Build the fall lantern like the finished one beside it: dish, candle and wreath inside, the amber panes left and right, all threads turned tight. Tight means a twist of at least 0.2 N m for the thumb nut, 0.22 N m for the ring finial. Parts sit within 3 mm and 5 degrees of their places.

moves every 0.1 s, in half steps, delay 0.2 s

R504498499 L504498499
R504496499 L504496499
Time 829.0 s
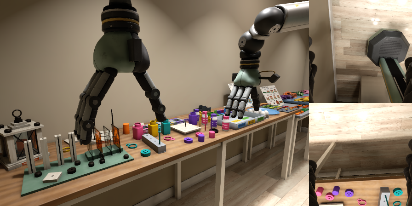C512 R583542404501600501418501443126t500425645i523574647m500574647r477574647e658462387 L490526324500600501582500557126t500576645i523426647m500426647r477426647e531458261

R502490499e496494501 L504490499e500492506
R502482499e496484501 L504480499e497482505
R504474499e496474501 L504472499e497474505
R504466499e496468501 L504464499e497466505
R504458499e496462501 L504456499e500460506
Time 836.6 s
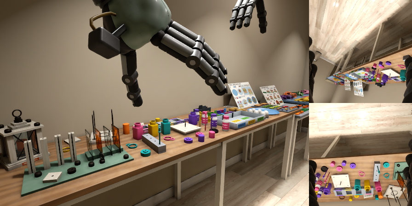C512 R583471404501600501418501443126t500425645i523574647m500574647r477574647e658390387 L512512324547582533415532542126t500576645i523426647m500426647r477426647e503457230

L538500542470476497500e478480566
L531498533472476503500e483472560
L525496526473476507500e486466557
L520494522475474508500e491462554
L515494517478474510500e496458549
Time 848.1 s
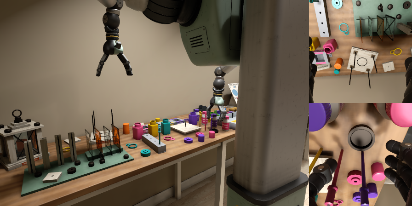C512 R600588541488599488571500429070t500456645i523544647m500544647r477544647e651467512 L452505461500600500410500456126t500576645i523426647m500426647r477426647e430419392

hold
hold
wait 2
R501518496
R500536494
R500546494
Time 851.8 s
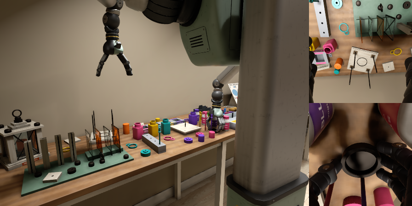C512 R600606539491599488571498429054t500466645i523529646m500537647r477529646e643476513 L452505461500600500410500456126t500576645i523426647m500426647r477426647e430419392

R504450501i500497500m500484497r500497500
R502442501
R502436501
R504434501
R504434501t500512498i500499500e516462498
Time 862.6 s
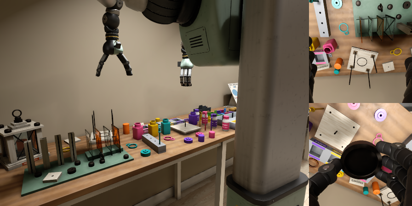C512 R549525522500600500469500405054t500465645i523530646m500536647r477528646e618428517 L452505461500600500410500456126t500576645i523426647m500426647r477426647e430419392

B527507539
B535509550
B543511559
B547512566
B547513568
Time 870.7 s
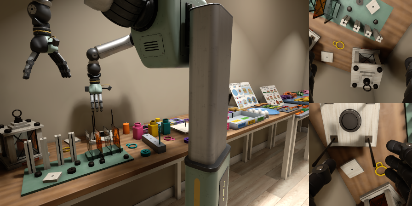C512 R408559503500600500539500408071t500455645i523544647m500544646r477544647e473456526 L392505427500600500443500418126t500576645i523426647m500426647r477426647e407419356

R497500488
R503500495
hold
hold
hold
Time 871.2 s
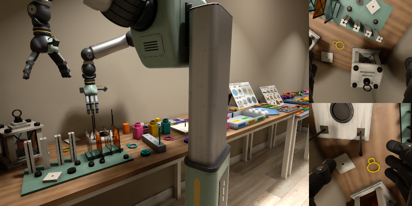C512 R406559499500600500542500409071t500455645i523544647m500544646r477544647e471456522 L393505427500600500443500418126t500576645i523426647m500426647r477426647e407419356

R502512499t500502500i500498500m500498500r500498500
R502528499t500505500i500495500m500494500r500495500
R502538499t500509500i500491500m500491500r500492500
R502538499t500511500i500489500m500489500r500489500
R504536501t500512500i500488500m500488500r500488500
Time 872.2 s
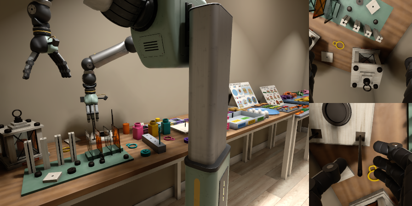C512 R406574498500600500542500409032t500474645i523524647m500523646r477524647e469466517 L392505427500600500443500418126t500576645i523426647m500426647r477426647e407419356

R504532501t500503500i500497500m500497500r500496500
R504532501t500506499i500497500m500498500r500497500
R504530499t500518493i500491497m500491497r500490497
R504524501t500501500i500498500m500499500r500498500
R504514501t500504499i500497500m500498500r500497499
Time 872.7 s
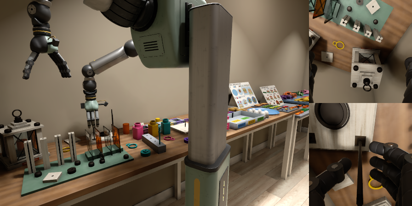C512 R406583498500600500542500409020t500482643i523519646m500520646r477519646e469473514 L392505427500600500443500418126t500576645i523426647m500426647r477426647e407419356

Rt500493504i500502502m500502502r500503502
Rt500495502r500502501
hold
hold
hold
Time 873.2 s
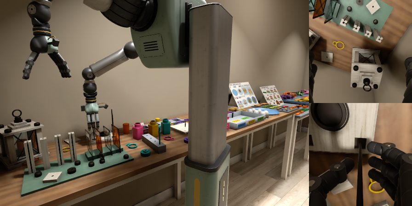C512 R406585498500600500542500409021t500480645i523519647m500519647r477518647e469474513 L392505427500600500443500418126t500576645i523426647m500426647r477426647e407419356

Rt500503500i500496500m500496500r500496500
Rt500504500i500495500m500495500r500495500
Ri500494500m500495500r500495500
Rt500504501i500494500m500495500r500495500
Rt500504501i500494500m500495500r500495500
Rt500504500i500494500m500495500r500495500
Rt500506500i500494500m500495500r500495500
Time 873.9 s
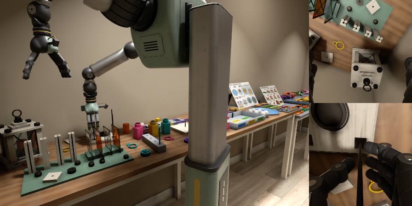C512 R406585498500600500542500409012t500484645i523512647m500513647r477513647e469474513 L392505427500600500443500418126t500576645i523426647m500426647r477426647e407419356

Rt500506500i500494500m500495500r500494500
Rt500505500m500494500r500495500
Rt500503498i500498499m500497499r500498499
Rt500509495i500496497m500494497r500497498
Rt500515492i500494496m500491495r500495496
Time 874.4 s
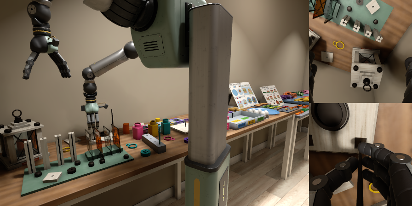C512 R406585498500600500542500409003t500489646i523505647m500509648r477506647e469474513 L392505427500600500443500418126t500576645i523426647m500426647r477426647e407419356

R506498498t500516492i500494497m500490495r500494497
R513496493i500495498m500489495r500495498
R515496488m500488495
R518496489m500487495
R518496489
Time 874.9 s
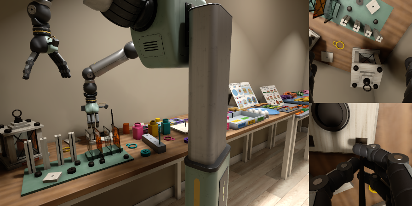C512 R407585497500600500542500409001t500492644i523498643m500510647r477500643e469474514 L392505427500600500443500418126t500576645i523426647m500426647r477426647e407419356

R516496492t500513494i500499500m500486494r500499500
R513496493
hold
hold
Rm500484494
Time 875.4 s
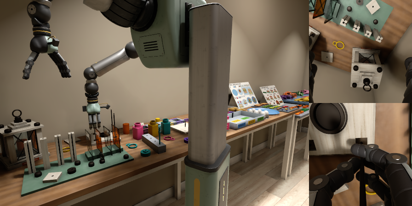C512 R409585495500600500542500409001t500492644i523496643m500510647r477498643e470474516 L392505427500600500443500418126t500576645i523426647m500426647r477426647e407419356

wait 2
R504496501
R505494503
hold
Ri500499500m500483492r500499500
hold
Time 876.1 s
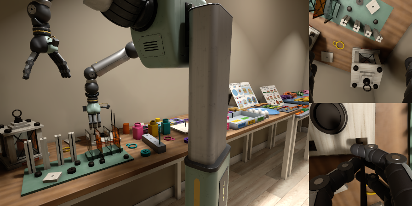C512 R410585495500600500542500409001t500493644i523496643m500511648r477498643e470473516 L392505427500600500443500418126t500576645i523426647m500426647r477426647e407419356

Rt500509496i500500501m500483493r500500501
R506496500t500504499i500504502m500486495r500504502e494494491
R513498495t500503499m500487495e497494497
R522498488t500504498i500503501
R528498482
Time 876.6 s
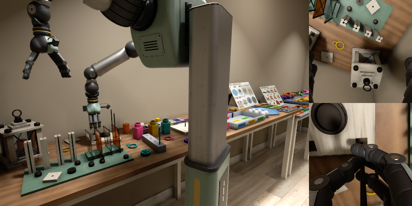C512 R410585494500600500542500409001t500491645i523498644m500510648r477500645e470472516 L392505427500600500443500418126t500576645i523426647m500426647r477426647e407419356

R532498481t500508496
R530498480t500511495i500499499r500499499
R527498478t500513494i500498499r500498499
R527500478t500513494i500497499r500497499
R525500483t500514493i500497499r500497499
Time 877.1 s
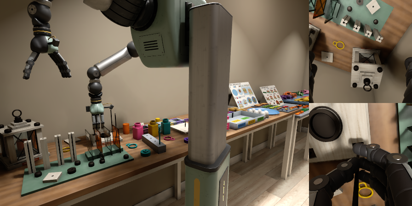C512 R417585490499600500542500409000t500493644i523499644m500504645r477500644e472472521 L393505427500600500443500418126t500576645i523426647m500426647r477426647e407419356

R516500492t500514493m500492497r500497499
Rm500490496
Rr500498499
hold
R504498499t500507497i500502501m500491497r500502501
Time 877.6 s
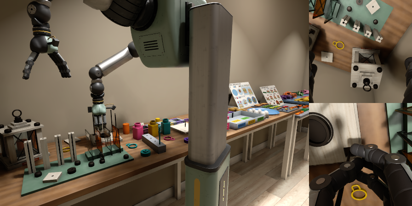C512 R420585488500600500542500409000t500496643i523496643m500508647r477497643e473472522 L392505427500600500443500418126t500576645i523426647m500426647r477426647e407419356

Rt500500499i500506503m500495499r500505503
Rt500498500m500496499r500506503
R502500499i500505502
R502500499
hold
hold
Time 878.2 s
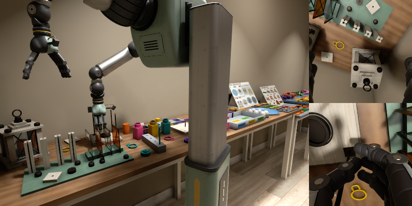C512 R420585488500600500542500409000t500492644i523501646m500507647r477502646e472472522 L392505427500600500443500418126t500576645i523426647m500426647r477426647e407419356

R504498499t500500499i500502500m500499499r500502500
Rt500493500i500509501m500506500r500509501
Rt500486501i500517501m500513500r500517501
Rt500485501i500518501m500515500r500518501
Ri500513500r500513500
hold
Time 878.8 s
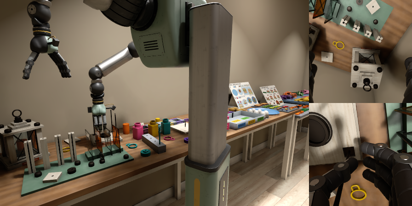C512 R420585487500600500542500409016t500482645i523515647m500516647r477515647e472472522 L392505427500600500443500418126t500576645i523426647m500426647r477426647e407419356

Rm500502500
Rt500499500
R502498506500502500500
R500498515500504500500
R497498521500510500500
R493498522500516500500
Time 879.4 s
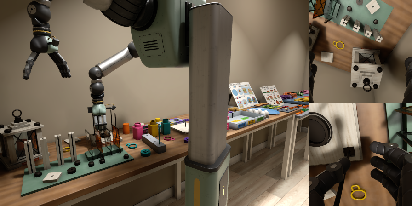C512 R419585488500600500541500409028t500476645i523522647m500522647r477522647e473472522 L392505427500600500443500418126t500576645i523426647m500426647r477426647e407419356

R492498517500526500500
R492498508500538500500
R492498502500550500500
R495498497500560500500
R497498497501560502500
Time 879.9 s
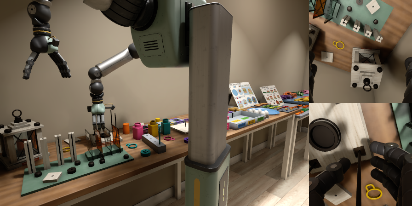C512 R417585492500600500518500402028t500476645i523522647m500522647r477522647e473475522 L392505427500600500443500418126t500576645i523426647m500426647r477426647e407419356

R500498500501554502500
R501498498500552500500
R503498497500550500500
R503498495500546500500e500508494
R504498499500542500500
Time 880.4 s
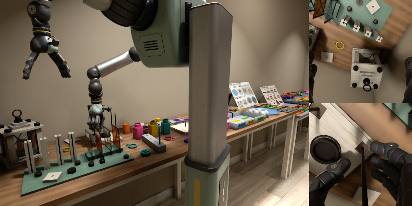C512 R416585492500600500466500406028t500476645i523522647m500522647r477522647e474480522 L393505427500600500443500418126t500576645i523426647m500426647r477426647e407419356

R502498499500530500500
R504498499500514500500
R504498499
hold
hold
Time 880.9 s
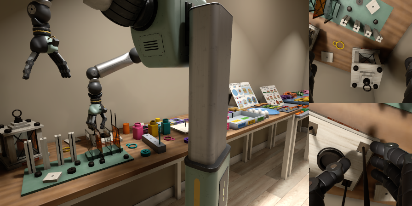C512 R416585491500600500442500419028t500476645i523522647m500522647r477522647e475481521 L392505427500600500443500418126t500576645i523426647m500426647r477426647e407419356

hold
Rt500502500i500498500m500498500r500498500
Rt500505500i500495500m500495500r500495500
Rm500495500
Rt500505500i500495500m500495500r500495500
Rt500505500i500495500m500495500r500495500
Rt500505500i500495500m500495500r500495500
Rt500505500i500495500m500495500r500495500
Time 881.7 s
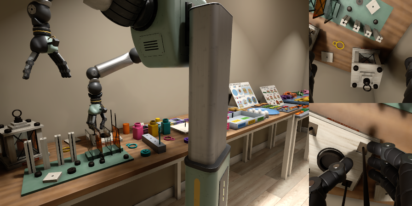C512 R416585491500600500442500418018t500481645i523517647m500517647r477517647e475481521 L392505427500600500443500418126t500576645i523426647m500426647r477426647e407419356

Rt500505500i500495500m500495500r500495500
Rt500505500i500495500m500495500r500495500
Rt500505500i500495500m500494500r500495500
Rt500505500i500494500m500494500r500495500
Rt500505500i500495500m500495500r500495500
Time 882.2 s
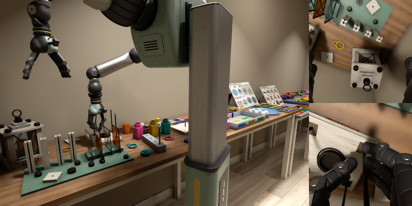C512 R416585491500600500442500418005t500488645i523510647m500510647r477510647e475481521 L392505427500600500443500418126t500576645i523426647m500426647r477426647e407419356

R504498499t500502499i500498499m500498499r500499499
R513498495t500508497i500496498m500495498r500496498
R522498488t500509496i500496498m500494497r500496498
R527498485t500504499i500499500m500497499r500498500
R529498484
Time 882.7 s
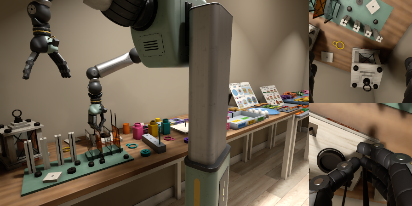C512 R417585490500600501442500418000t500492645i523504646m500506647r477506646e475481522 L392505427500600500443500418126t500576645i523426647m500426647r477426647e407419356

R529498484m500496499
R527498485
R518500491
R512500497
hold
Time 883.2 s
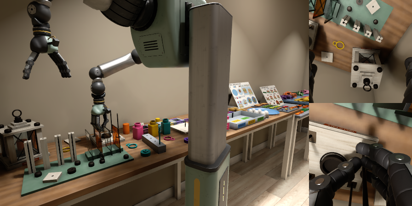C512 R422585487500600501442500418000t500493645i523503646m500507647r477505647e477482525 L392505427500600500443500418126t500576645i523426647m500426647r477426647e407419356

hold
hold
hold
hold
R502472499
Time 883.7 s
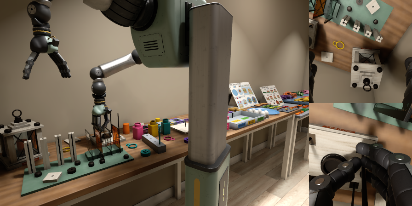C512 R423585486500600500442500418000t500493645i523503646m500507648r477505646e477482525 L392505427500600500443500418126t500576645i523426647m500426647r477426647e407419356

R502444499t500494500i500509501m500505500r500508501
R502422501t500477501i500524502m500518500r500522501e494444518
R505414503t500468500i500528501m500530499r500527501e490418517
R512412515500504500500t500470500i500529500m500525500r500529500e495412522
R521420534500510500500m500520499r500520499e509418533
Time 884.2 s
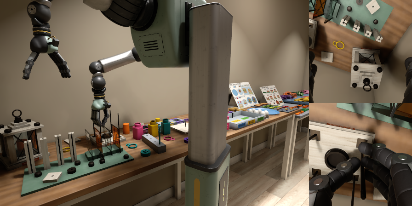C512 R423573487500600500442500418015t500483646i523516647m500515648r477516647e476471529 L392505427500600500443500418126t500576645i523426647m500426647r477426647e407419356

R538448565500522500500t500490499e533442554
R551476594498532499500i500505499e560476573
R559494609498536499500e572492576
R560502610500536500500
R559506609500534500500
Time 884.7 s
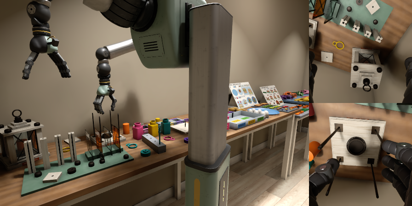C512 R431559503500600500428500430063t500459645i523539647m500540647r477540647e488458545 L392505427500600500443500418126t500576645i523426647m500426647r477426647e407419356

R556510603500532500500
R554530597500532500500
R545550585500532500500
R532570560500522500500
R516578531500510500500
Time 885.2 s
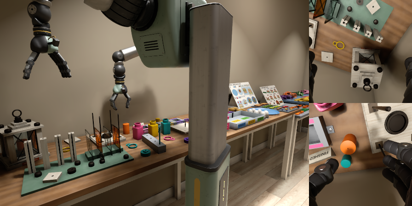C512 R446564531499600500410499456064t500458645i523540646m500540647r477540647e508462559 L393505427500600500443500418126t500576645i523426647m500426647r477426647e407419356

R507568511
R502550501502500499500
R501526498
hold
hold
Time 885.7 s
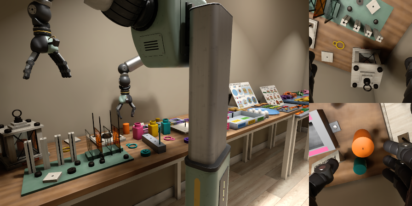C512 R449581537500600500407500463064t500458645i523540646m500540647r477540647e509471558 L392505427500600500443500418126t500576645i523426647m500426647r477426647e407419356

hold
hold
hold
R500498500
hold
